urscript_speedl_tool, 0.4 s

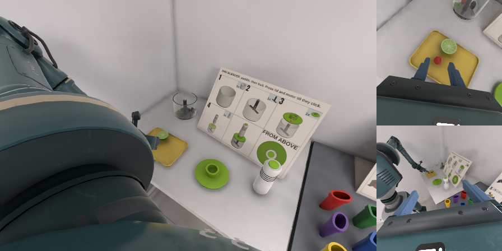R 436 154 -77, -50 29 81, 84 -6 54, 110. L -152 521 471, 15 75 65, 98 0 -22, 45. Base. Head 48 43. Camera 582, 0 68 74, 100 0 0

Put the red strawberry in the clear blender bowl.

speedl(in_tool([0.000, 0.000, 0.000, 0.00, 0.00, 0.00]), a=5) # right
rq_move(0) # right
speedl(in_tool([-0.014, -0.006, 0.091, 0.00, 0.00, 0.00]), a=5) # left
rq_move(159) # left
set_base([0.000, 0.000, 0.000])
set_head([0.00, 0.00])
